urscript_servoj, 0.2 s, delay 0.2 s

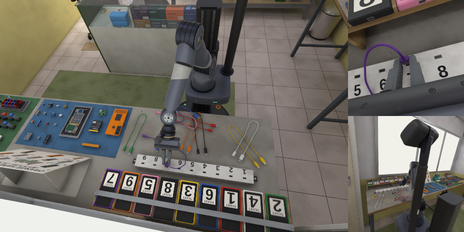R joints 18 38 93 67 13 -80, 631 -136 62, 71 -1 -71, -1 -100 0, 15. Torso joints 463. Base. Camera 898 9 908, -52 -15 -84, -15 99 -8
servoj([0.3149, 0.6650, 1.6238, 1.1767, 0.2338, -1.3900])
rq_move(221)
set_torso([0.463])
set_base([0.000, 0.000, 0.0000])

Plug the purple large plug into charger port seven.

servoj([0.3182, 0.6615, 1.6288, 1.2022, 0.2400, -1.4122])
rq_move(254)
set_base([0.000, 0.000, -0.0001])
